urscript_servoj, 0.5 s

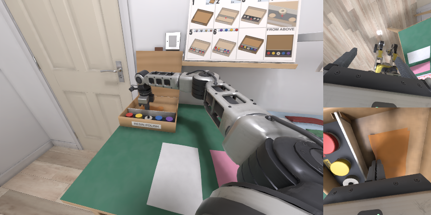R joints 97 44 -101 63 89 -84 -19, 573 -367 31, 8 -11 -99, 60 -79 14, 2. L joints -10 145 46 86 147 -110 36, 329 234 379, 0 0 -100, 0 -100 0, 110. Torso joints 274. Base. Head -42 30. Camera 107 -61 372, 64 -58 -50, -67 -74 0
servoj([1.6873, 0.7698, -1.7556, 1.0994, 1.5584, -1.4727, -0.3262]) # right
rq_move(251) # right
servoj([-0.1715, 2.5360, 0.7989, 1.5041, 2.5646, -1.9130, 0.6250]) # left
rq_move(0) # left
set_torso([0.274])
set_base([0.000, 0.000, 0.0000])
set_head([-0.7334, 0.5232])

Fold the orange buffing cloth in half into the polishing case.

servoj([1.6884, 0.7703, -1.7554, 1.1000, 1.5580, -1.4734, -0.3257]) # right
rq_move(221) # right
